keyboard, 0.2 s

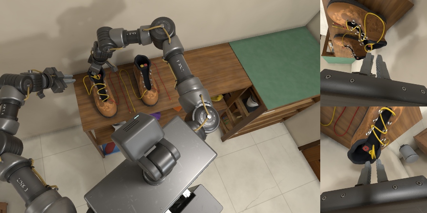R -246 957 641, -34 94 8, -22 0 -97, 14. L -341 917 562, 47 69 54, -59 -21 78, 14. Base. Camera 1196, 9 90 43, 99 -10 0

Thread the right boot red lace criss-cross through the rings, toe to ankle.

R> d12 r8 w6 i1 q7 j3
